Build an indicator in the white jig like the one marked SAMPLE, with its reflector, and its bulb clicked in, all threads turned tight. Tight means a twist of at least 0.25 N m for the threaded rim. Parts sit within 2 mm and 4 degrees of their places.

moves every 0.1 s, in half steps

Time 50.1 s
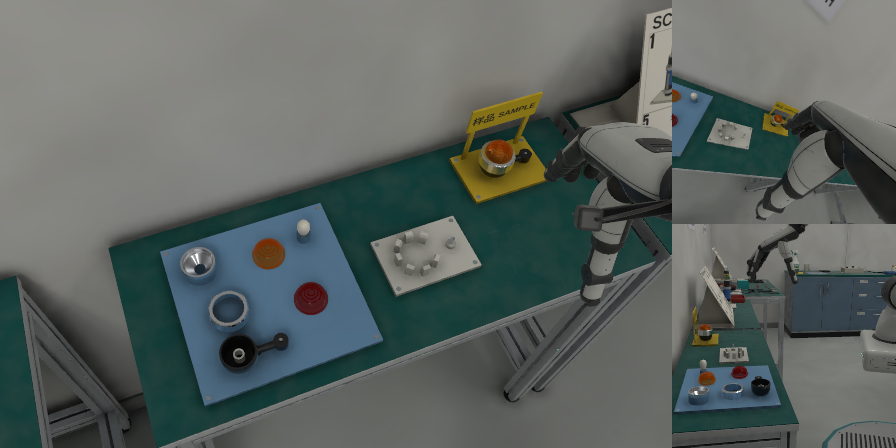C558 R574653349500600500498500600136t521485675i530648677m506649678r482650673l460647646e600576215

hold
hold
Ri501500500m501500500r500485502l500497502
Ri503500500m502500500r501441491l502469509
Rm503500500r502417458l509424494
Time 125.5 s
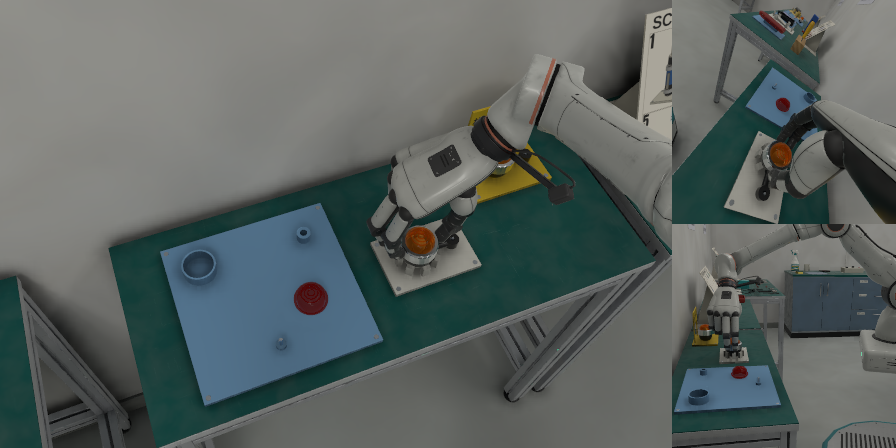C558 R538707376500600500402500479050t521531676i534604677m509602677r486557587l470557579e585603296

R504502496500586500500t502513498i499492499r500501496l500501497
R504502496500594500500r500501496l500501497
R504502496502594500500
R504502494504588500500r499501496l500501497
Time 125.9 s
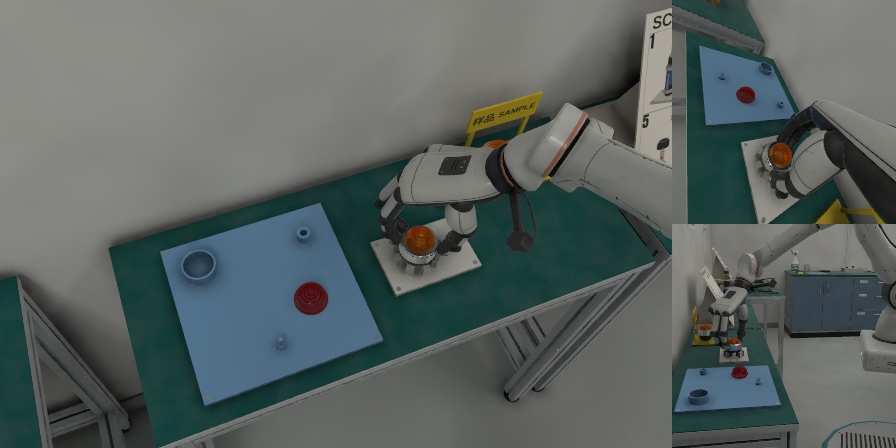C558 R539707376500600499411500546050t521531676i534603678m509601677r486558583l470558575e587590281

R503502492504578500500
R503502492502566498500
R502502494502554498500t503514498r500502498l500501499
R500504494502542498500
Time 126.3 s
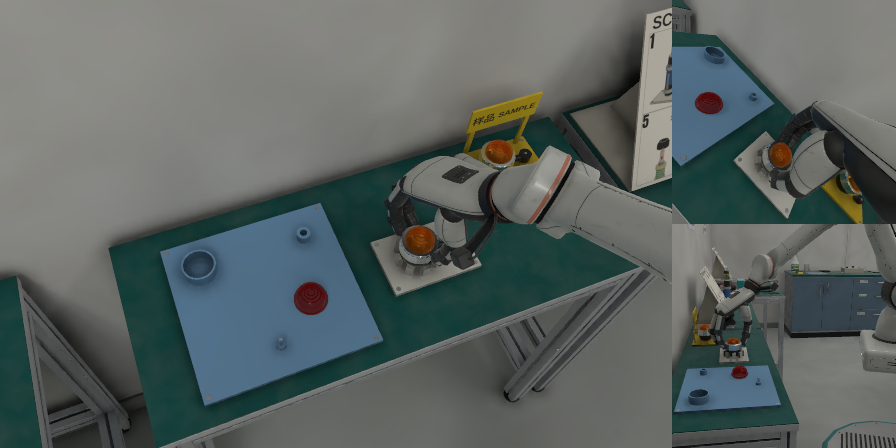C558 R539706376499600500441500581050t521531676i534604678m509601677r486560580l469559573e586584271

R500502494502534498500
R500502496500530498500
R500502496500526498500
R500502496502522498500
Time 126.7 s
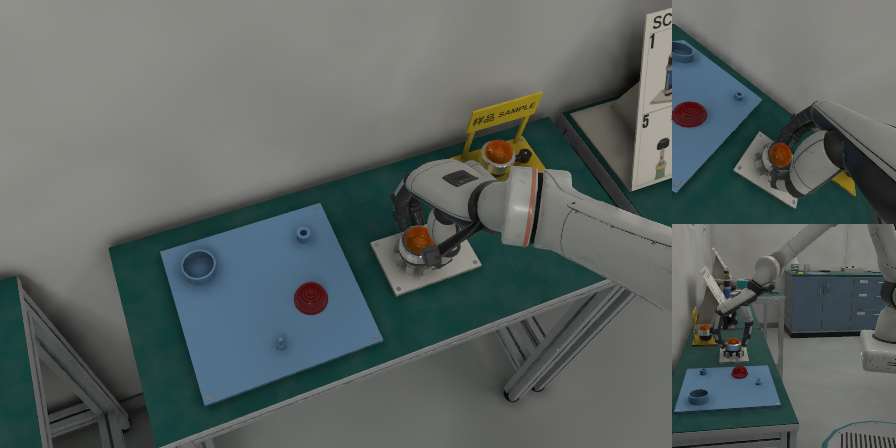C558 R539706376500600500461500592050t521531676i534603678m509601677r486560580l469560573e585583267

R500502496502520500500
R500502496500520500500
R500504496500522498500
R500504496500524498500
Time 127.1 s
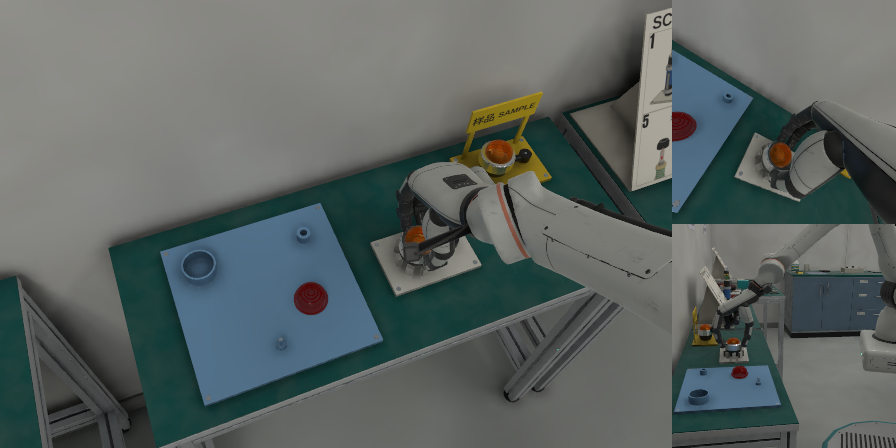C558 R539706375500600500474500596050t521531676i534603678m509601677r486560580l469560573e583583266

R500502496500526500500
R500504496500530500500
R500504496500536498500
R500504496500550498500t504513498m499495499r499501499
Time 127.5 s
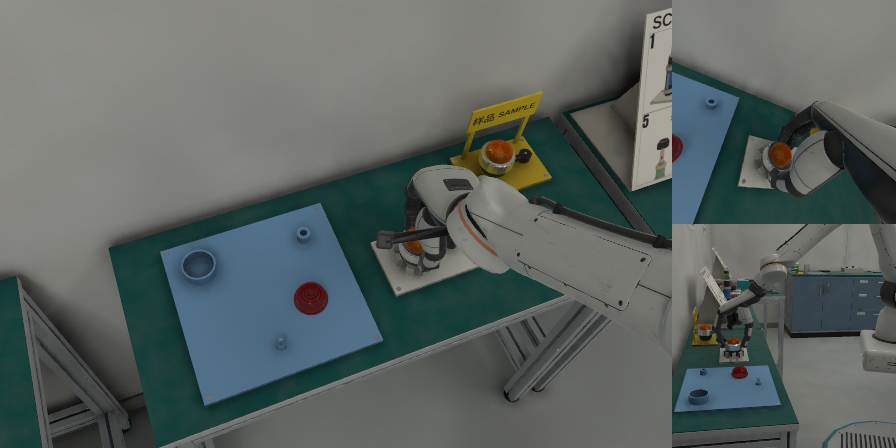C558 R539706375499600500501500600050t521531676i534604678m509601677r486560580l469560573e581583265

R500504496500564498500
R498504496500574498500
R498504498500584498500
R498504498500592498500
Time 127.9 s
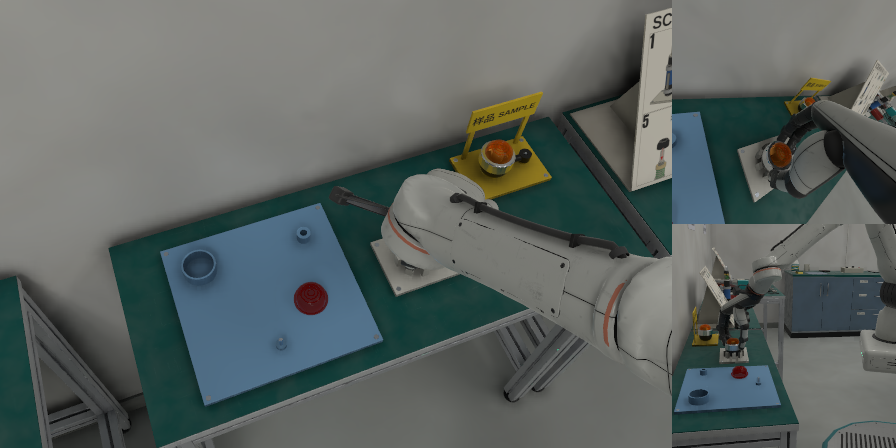C558 R539706375499600501556500583050t521531676i534604678m508601677r485561579l469560573e573586269

R498504498498596498500
R498504498498596498500
R498504498498594498500
R500504500498596498500
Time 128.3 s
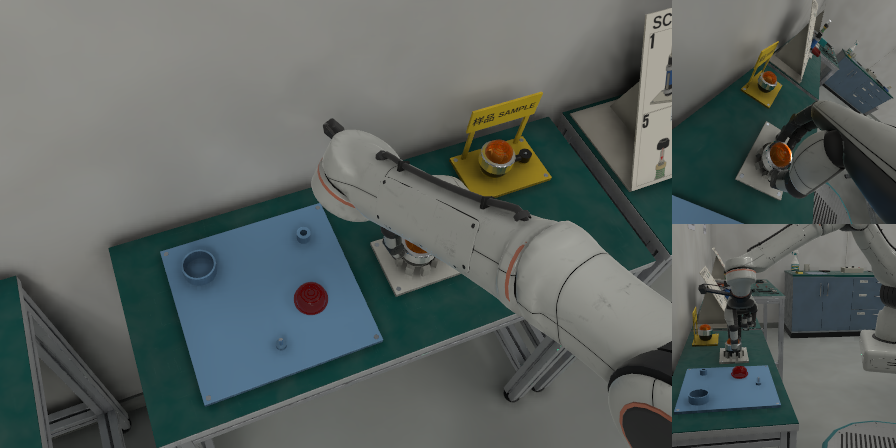C558 R538706374499600501597500525050t522531676i534604678m508601677r485561579l469560573e562598280

R500504500498598498500
R500504500498600500500
R502506500498596500500
R502506500498584502500
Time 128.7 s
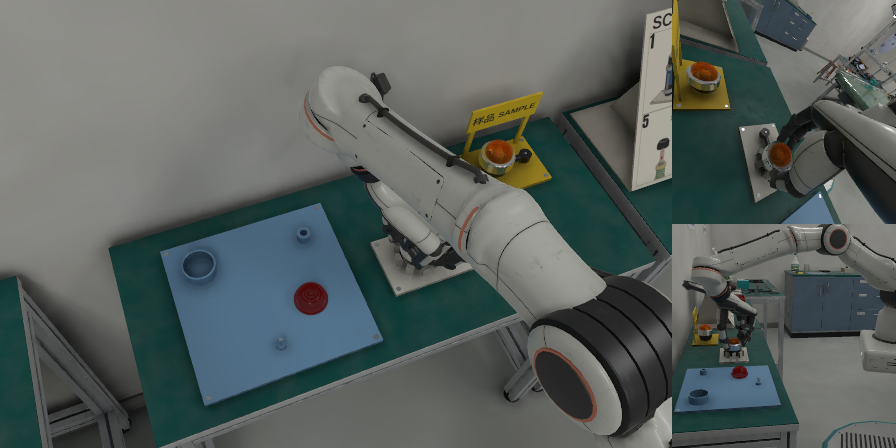C558 R538707374500600501589500454050t522531676i534604678m508601677r485561579l469560573e557617296

R502504500498546502500
R504506498498514500500
hold
hold
R504504498t502509498i499495499m500497499
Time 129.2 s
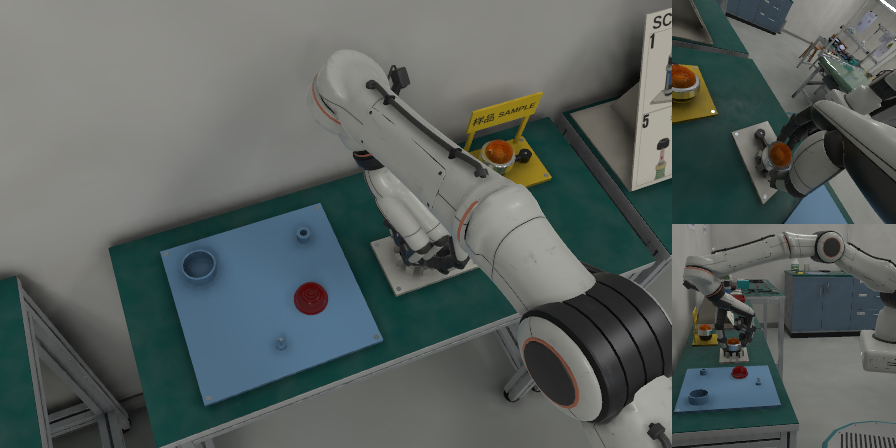C558 R538707375500600500582500443050t522530676i534604677m508601677r485561579l469560573e557624300

R504502498t500502500i500499500m500499500
Rt500499500i500501500m500501500
R504500498500494500500t500499500i500502500m500502500
R504498498500462500500t500499500i500502500m500503500
R504496496500426500500t500498500i500503500m500503500
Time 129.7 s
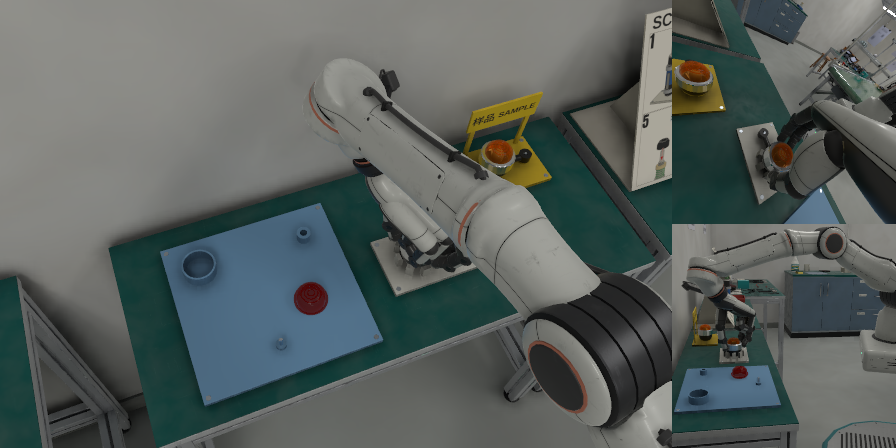C558 R538707375500600500592500460055t522528676i534606678m508603677r485561579l469560573e557620298

R502494496502408500500t500495500i500504500m500505500r500499502l500499502
R502494496502404500500i500502500r501495505l501497507
R502492498502404500500m501503501r500497508l501498505
R502494498502404500500m501502501r500499505l502497505
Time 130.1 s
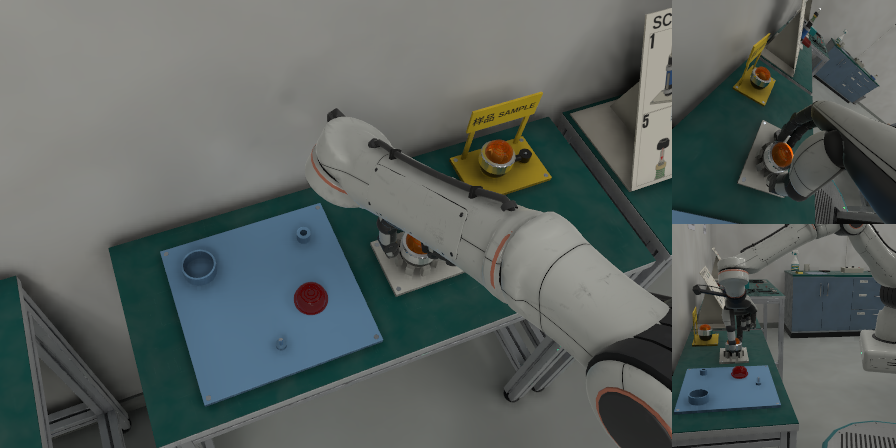C558 R538707375499600499595501531063t522524676i534609678m509608678r486557586l469557578e561601284

R504494498504406500500r500500503l501498504
R504494498504404500500r500500503l501499505
R504494498502404500500r500500503l500500503
R504496498502408500500r500500503l500500502
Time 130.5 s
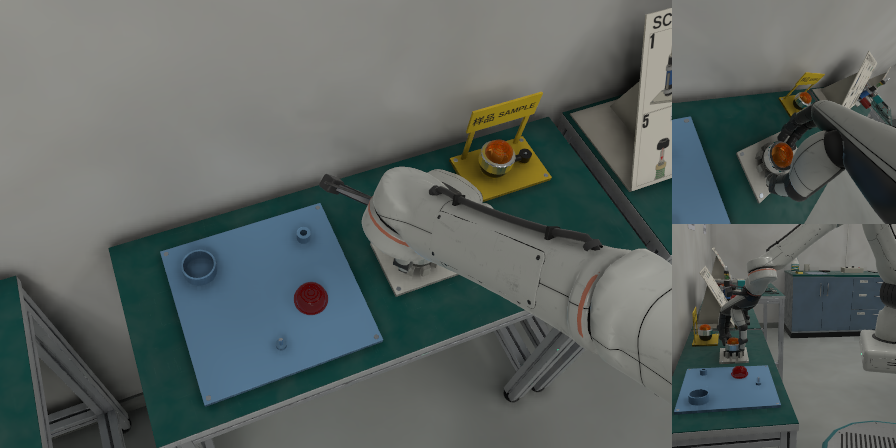C558 R539707375501600499550501586064t522523676i534609678m509609678r486557590l469555583e571588271

R504496498504414502500r500500503l500500502
R502494498504428502500r500500503
R502494498502436502500
R504494500500448502500l501500500
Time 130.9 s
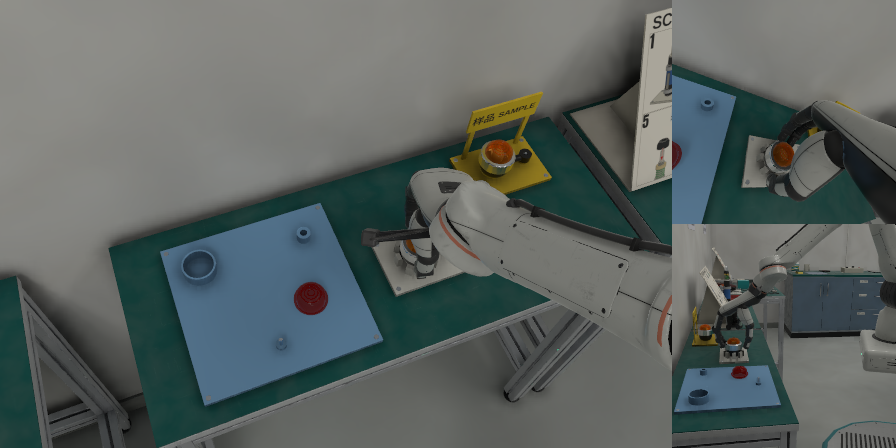C558 R538707374501600500504500600064t522523676i534609678m509609678r486557593l469555585e579583265

R506494502502460504500r500500501
R504496502502466504500
R504496500502472502500
R504496502500476502500
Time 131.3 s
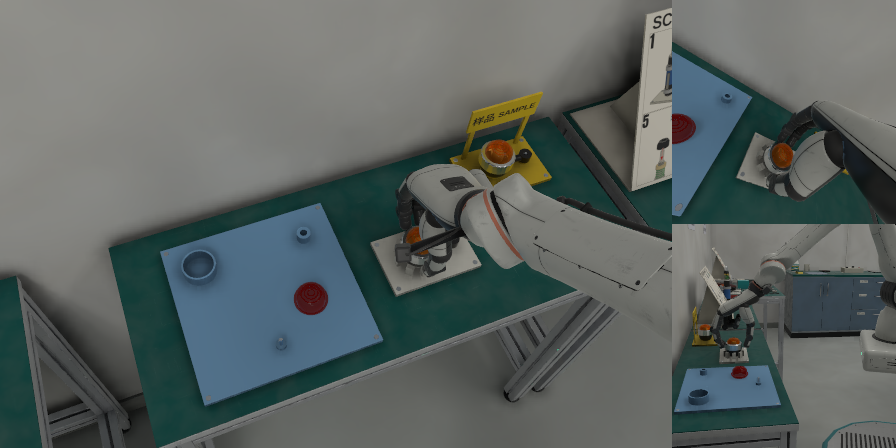C558 R539707375501600500475500597064t522523676i534609678m509609678r486557594l470555585e583582265

R504496500500478502500
R504496502500480502500
R502498500500480502500
R502498500500478502500
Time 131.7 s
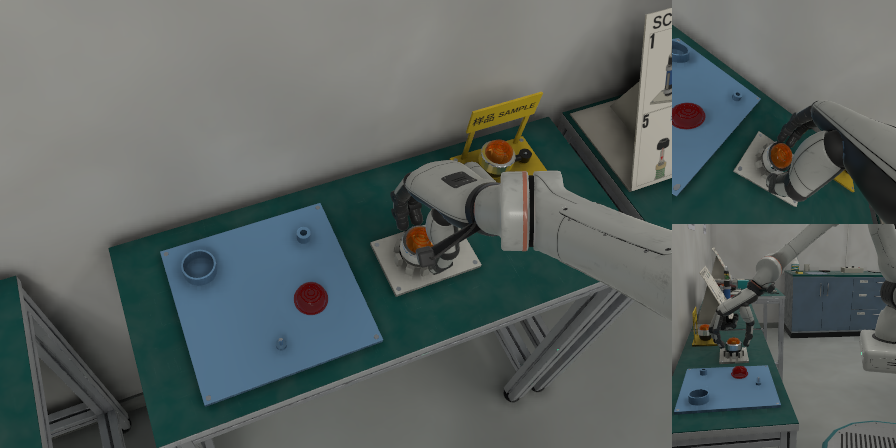C558 R539707375500600500460500591064t522523676i534609678m509609678r486557594l470555585e584583267

R500498498500476500500
R500498498500472500500
R502498500500468502500
R502496500500462502500
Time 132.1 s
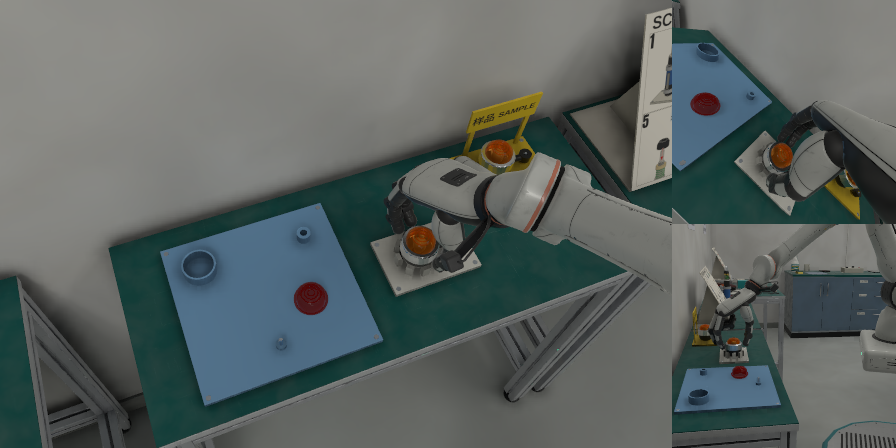C558 R539707375501600500440500580064t522523676i534609678m509609678r486557594l470555585e585584269

R502496500500454502500
R500498500500442502500
R500498502500430502500
R500498500498418502500
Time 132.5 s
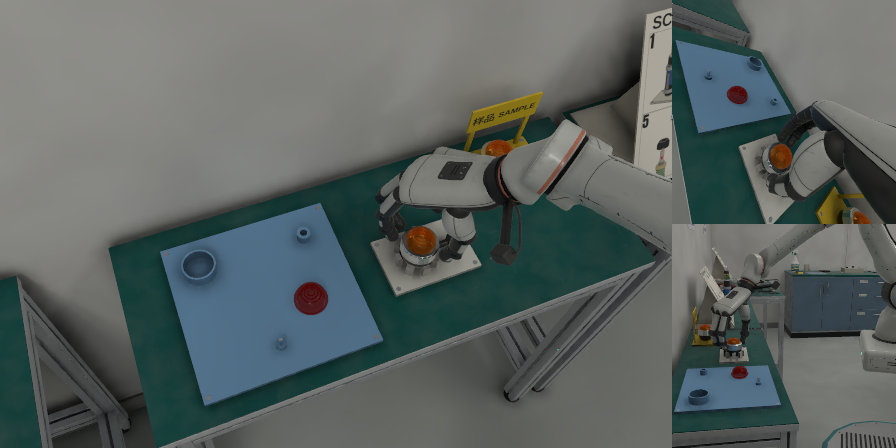C558 R539706376501600501414500551064t522523676i534609678m509609678r486557594l470555585e587588277

R502500500498410502500
R502500500498406502500t500506500i500495500m500494500
R502500498496408500500t500511500i500490500m500489500
R502502498496426500500t500504499i500499500m500498499r500500499l500500499
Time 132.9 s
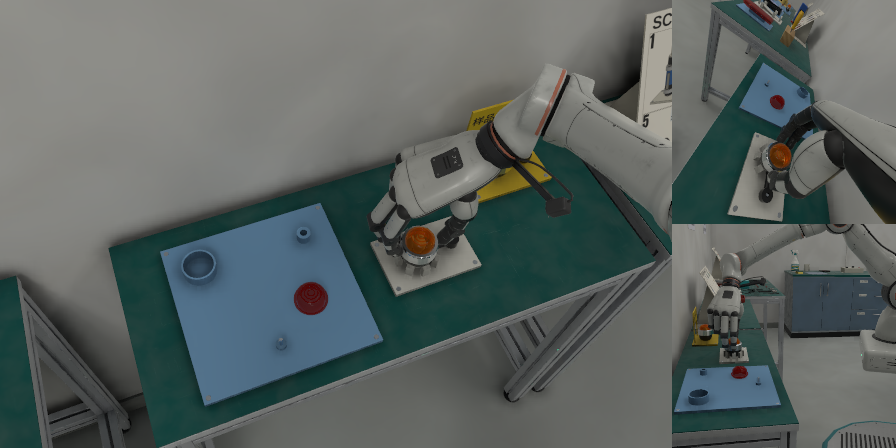C558 R538706376500600502403500477052t522529677i534603678m509601678r486557594l470555585e586600292

R502504498496462500500t500508499i499498500m500498499r500501496l500500497
Rt500514497i499495499m500497498r500500496l501500496
Rt500513498i499493499r500500496l501501496
R502500498498518498500t501513498i499491499m500494499r500500496l501501496
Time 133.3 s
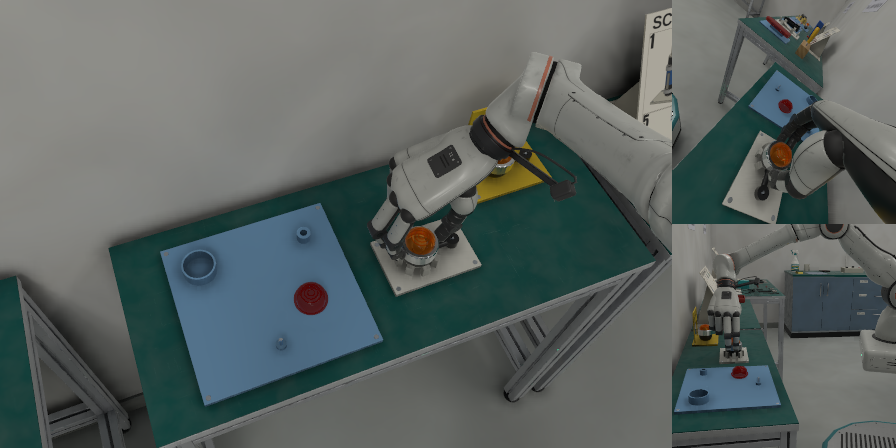C558 R538707376499600501405500468051t521531676i533604678m509602677r486557590l470556581e585604297

R502500498498554498500r500500496l501501496
R504500496500584500500r500501496l501501497
R506502494502594500500t502514498r500501496l500501497
R504502494502592500500i500493499r499501496l500501497
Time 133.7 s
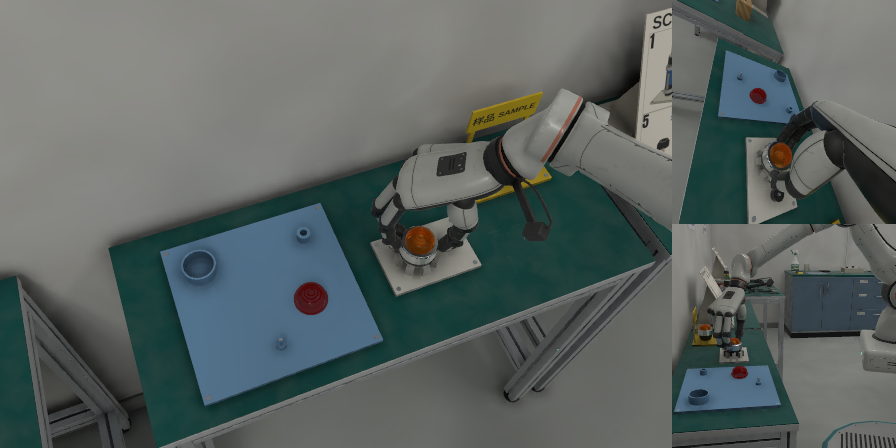C558 R539707376500600499404500529050t520530676i533603678m509601677r486558584l470558576e587594285

R504502494502588500500
R504502494504580500500t503514498r499501497l500501497
R502502494504568498500
R502502494502556498500
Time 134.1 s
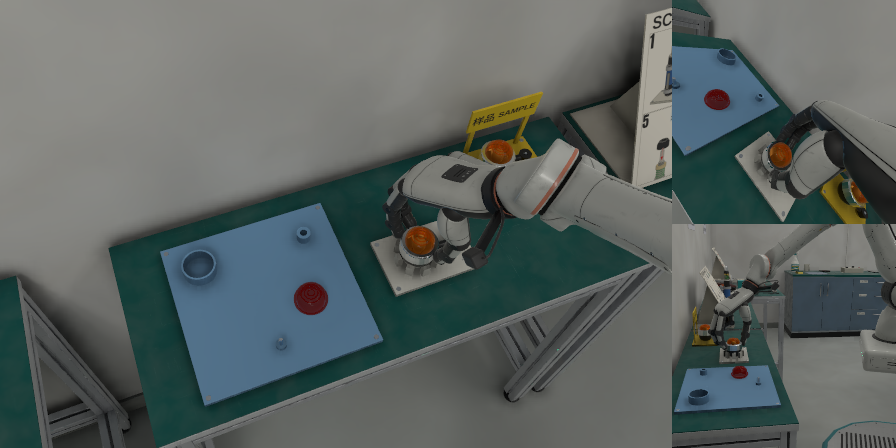C558 R539707376499600499435500576050t520531676i534603678m509601677r486559580l469559573e586585272

R500502494502542498500t504514498m499496499r500502499l500501499
R500502494502534498500
R500502494502530498500
R500502496500526498500
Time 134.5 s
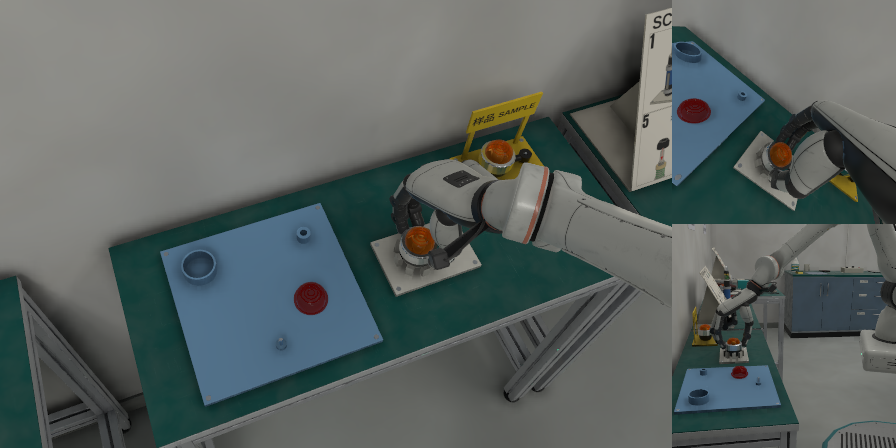C558 R539707375499600500456500590050t520531676i534603678m508601677r486560579l469560572e585583268

R500502496500522498500
R500502496500520498500
R500502496500520498500
R500502496500522498500
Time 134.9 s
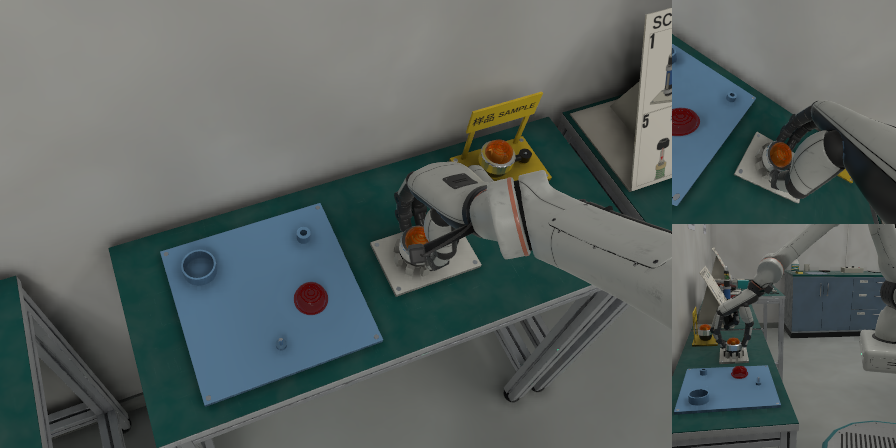C558 R539707375500600500471500596050t520531676i534603678m508601677r486560579l469560572e584583266

R500502496500524500500
R500502496500526500500t505513498i498492498r500501500
R500502496500530498500
R498502496500536498500
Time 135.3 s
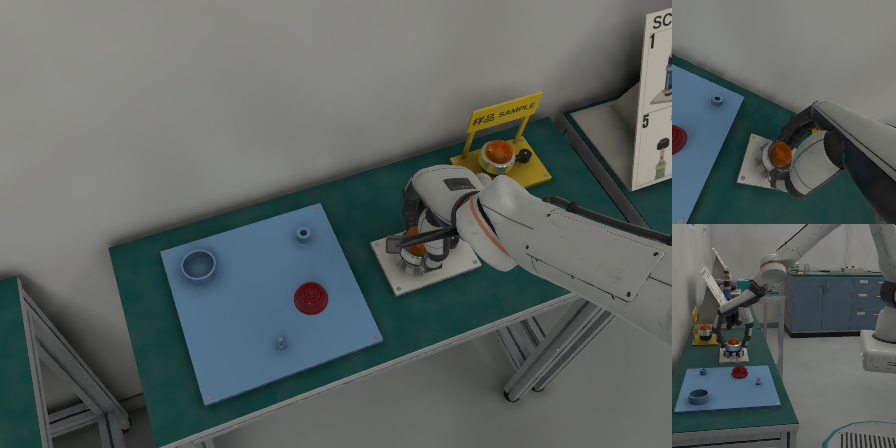C558 R539707375499600500492500600050t521531676i533604678m508601677r486561580l469560572e582583265

R498502496500548498500
R498502496500560498500
R498502498502572498500
R498502498500584498500
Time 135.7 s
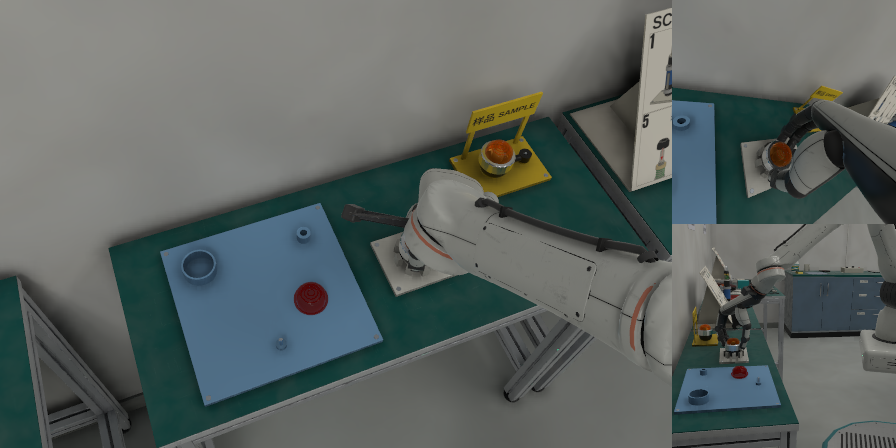C558 R539707375499600500539500592050t522531676i533604678m508601677r486561580l469560572e576584267

R498502498500592498500
R498504498500594498500
R498504498498596498500
R498504500498596498500
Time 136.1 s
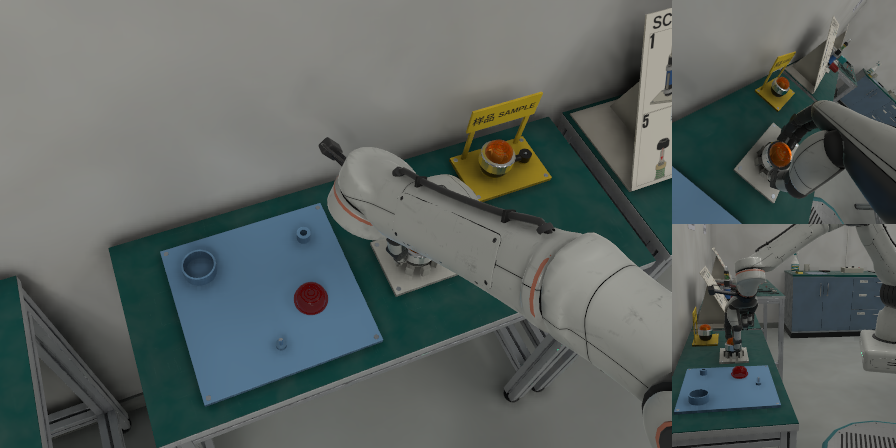C558 R539707374499600501590501544050t522531676i533604678m508600677r486561580l469560572e565594277

R500504500498598498500
R500504500498598498500
R500504500498598500500t502513498
R502504500498598500500
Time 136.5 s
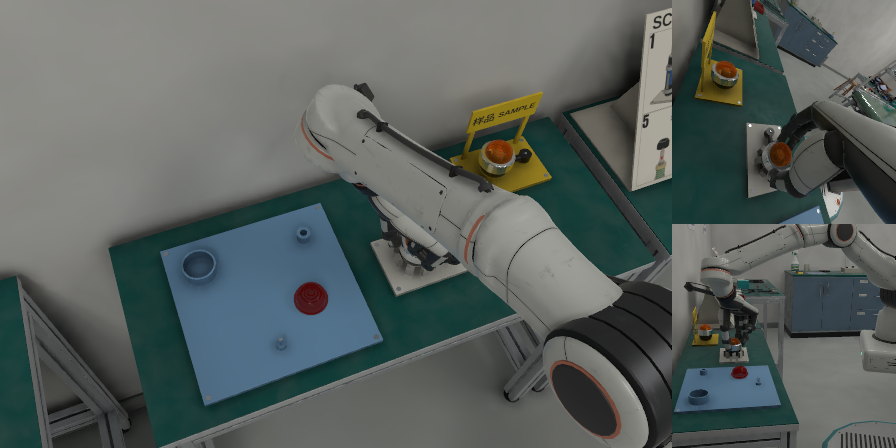C558 R538707374500600501596500472050t522531676i533604678m508600677r486561580l469560572e557611291

R502504500498586502500
R502504500498552502500
hold
hold
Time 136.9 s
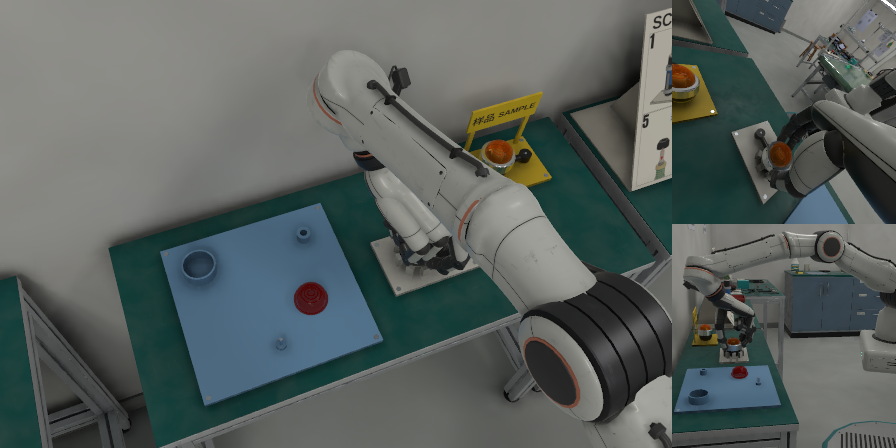C558 R538707374500600501582501443050t522531676i533603677m508600677r486561580l469560572e557623300

Rt502513498m501497499
Rt501506499i500496500m500498500
R504502498t500499500i500501500m499500500
R504500498m500501500
R504500498500494500500t500499500i500502500m500502500
R504498498500460500500t500498500i500502500m500503500
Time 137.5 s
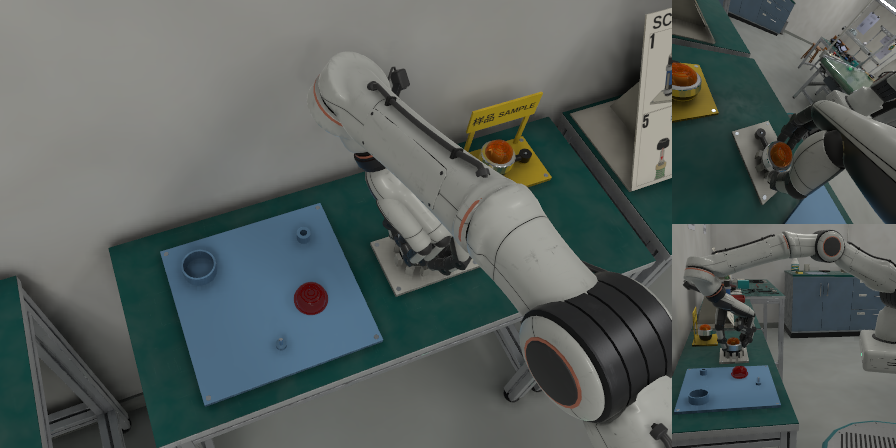C558 R538707375500600500585500447054t521528676i533605678m508602677r486561580l469560572e557623300

R502496498500424498500t500497500i500503500m500504500
R502492496502408498500t500495500i500503500m500505500r500500504l500499502
R502494496502406500500t500497500m501505500r500499506l501497508
R504494498502404500500r500495507l501498505
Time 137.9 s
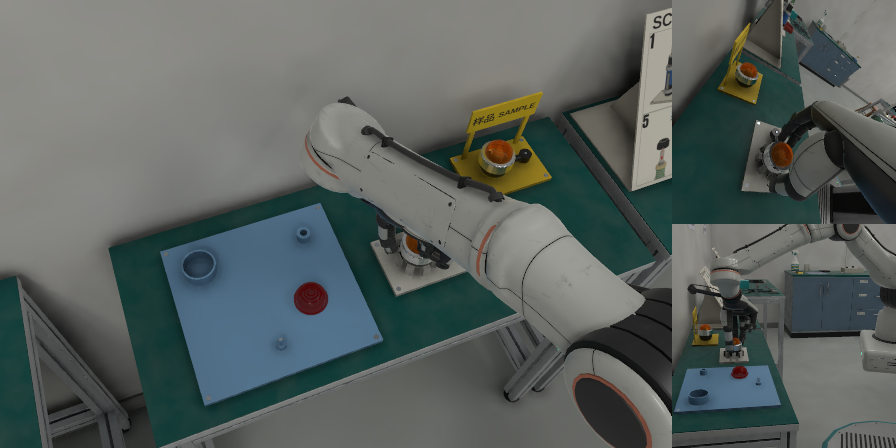C558 R538707374500600499599500514063t521524676i533609678m509608677r486560585l469557577e559606287

R502494498502404500500r500497507l501498507
R504492498502406500500r499501505l501499506
R504494498504404500500r500501505
R504494498504406500500m500500501r500500503
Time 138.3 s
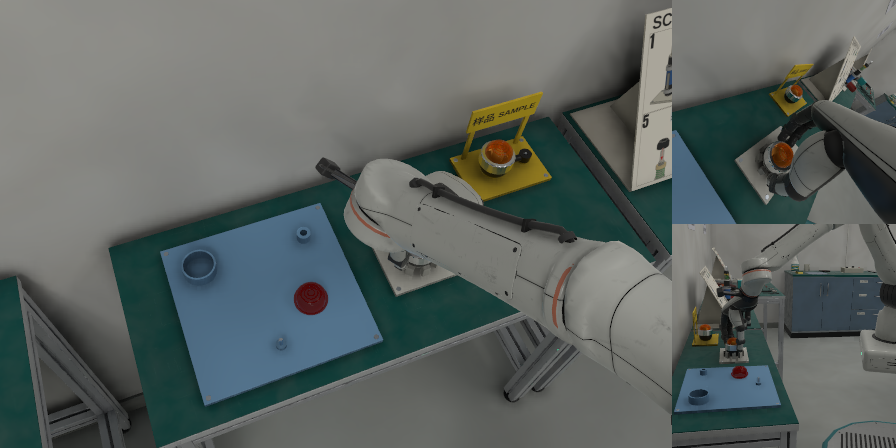C558 R539707375500600499565500576063t521524676i534609678m509609677r486558592l470556584e568591274

R502494498502406500500l500500501
R502494498502414502500r500499501
R504496498502428502500r500499501
R504496498502436504500
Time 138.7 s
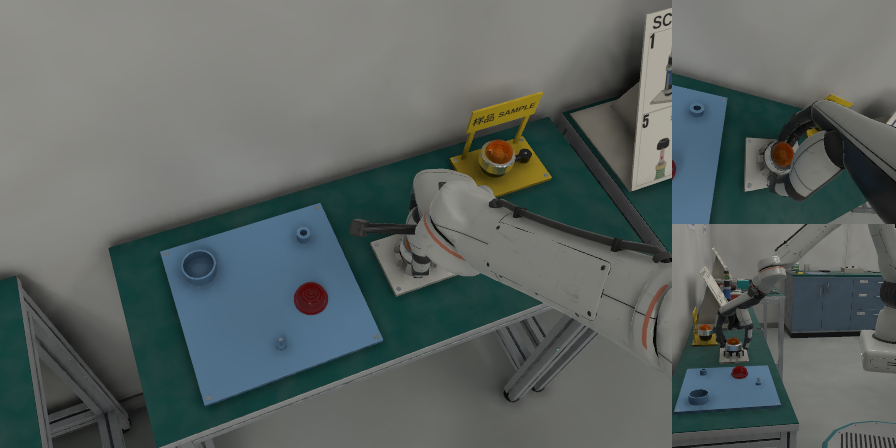C558 R539707374501600499509501600063t521524676i534609678m509609678r486557594l469556584e578584266

R504494500502448504500
R504494502502460502500
R504496502502468502500
R504496502502472502500
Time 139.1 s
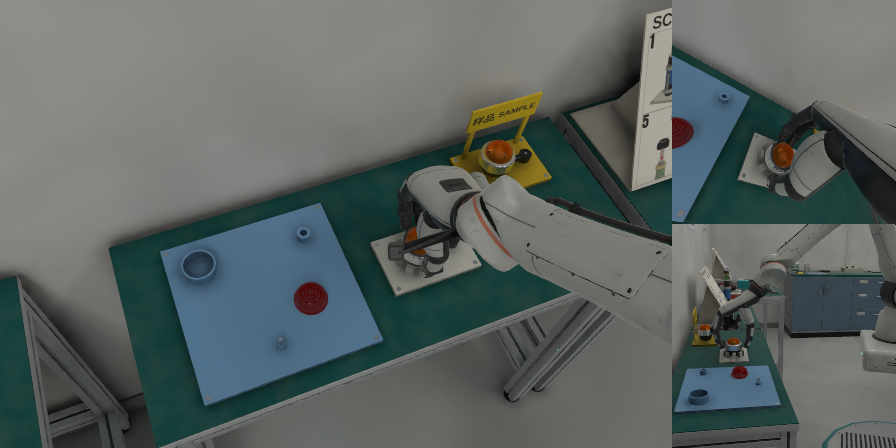C558 R539707375501600500480500598063t521524676i534609678m509609678r486557594l469556584e582583265

R506496502500476502500
R504496500500478502500
R502496500500480502500
R502496500500480502500
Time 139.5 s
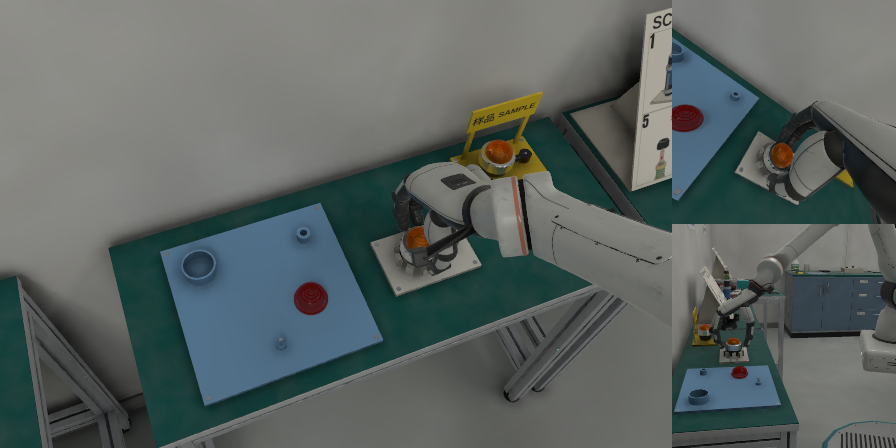C558 R539707375501600500465500594063t521524676i534609678m509609678r486557594l469556584e584583266

R502498500500478502500
R502498498500476502500
R502498500500472500500
R502498500500468500500
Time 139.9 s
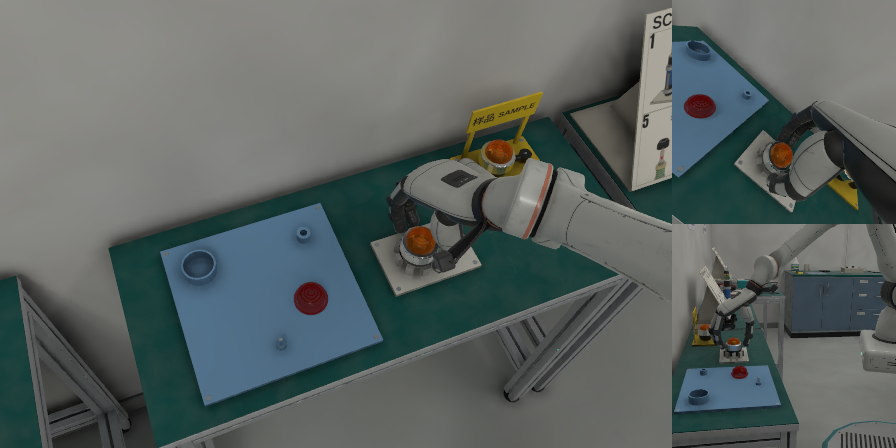C558 R539707375501600500449500586063t521524676i534609678m509609678r486557594l469556584e585583268

R500498500500460502500
R500496500500454502500
R500496500500444502500
R502498500500430502500
